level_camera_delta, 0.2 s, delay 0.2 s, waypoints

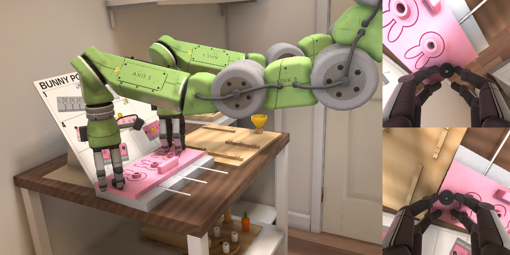R -73 347 965, 0 100 0, -14 0 -99, 28, tips 19 -21 147, 18 23 147, -18 16 146, -18 -17 146. L -208 347 755, 0 100 0, 29 0 -96, 29, tips 18 23 147, 18 -22 147, -18 -17 146, -18 18 146. Base. Camera 396, -2 30 95, 100 7 0

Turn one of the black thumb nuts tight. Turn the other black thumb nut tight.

R500500500500501500499t500501500i500499500m500492500r500506500 L501500500500502500498t500499500i500501500m500508500r500492500 B500500500
